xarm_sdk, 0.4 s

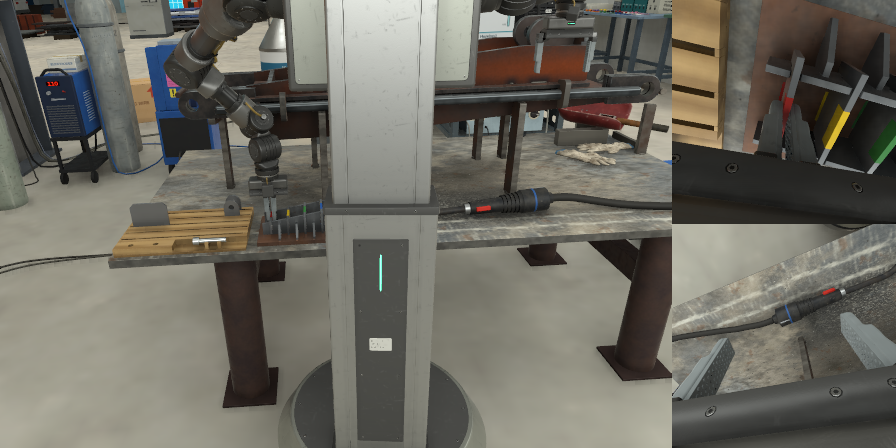R 356 -461 463, 0 0 -100, 0 100 0, 110. L 350 325 53, -1 0 -100, 13 -99 0, 6. Base. Camera -1046 3 678, 90 8 -42, 8 -100 -4
right.set_servo_cartesian([355.8, -461.5, 463.3, 180.0, 0.0, 180.0])
right.set_gripper_position(850)
left.set_servo_cartesian([349.8, 324.9, 53.1, -180.0, 0.4, 7.6])
left.set_gripper_position(43)
base.move(0.0, 0.0, 0.0)

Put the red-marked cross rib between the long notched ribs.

right.set_servo_cartesian([355.6, -461.5, 463.3, 180.0, 0.0, 180.0])
left.set_servo_cartesian([349.0, 325.4, 46.9, -180.0, 0.4, 7.6])
left.set_gripper_position(0)
base.move(0.0, 0.1, 0.0)
